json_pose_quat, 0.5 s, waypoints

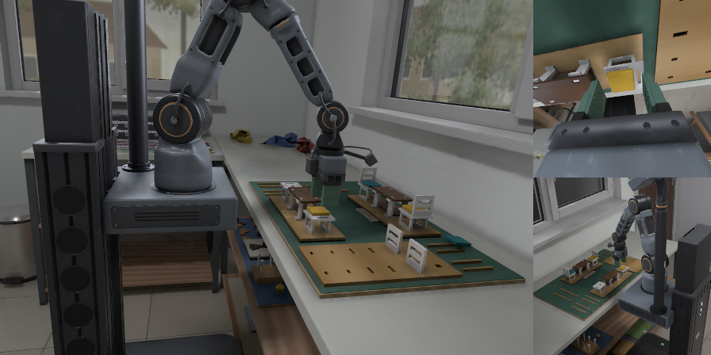R 383 -115 109, 0 0 -100, 0 -100 0, 58. Base. Camera 49 -905 372, 23 94 -26, 97 -22 6
{"arm": {"position": [0.383, -0.115, 0.109], "rotation": [0.002, 1.000, 0.000, 0.002], "gripper": 0.058}, "base": [0.000, 0.000, 0.000]}

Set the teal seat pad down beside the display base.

{"arm": {"position": [0.575, -0.163, 0.147], "rotation": [0.001, 0.995, -0.003, 0.095]}}
